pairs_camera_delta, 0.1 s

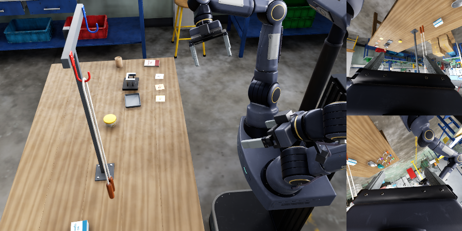R 141 -206 1113, 22 97 -11, 92 -24 -31, 110. L 233 50 847, -57 17 81, -70 42 -58, 110. Base. Camera 1953, 0 -72 -69

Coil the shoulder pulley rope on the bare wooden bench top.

R: position x=-1 y=-15 z=-15 rotation rx=-0.1 ry=+0.0 rz=+0.0 | L: position x=-1 y=-15 z=-15 rotation rx=+0.0 ry=-0.1 rz=+0.0 | base forward=+0 left=+0 turn_left=+0.0
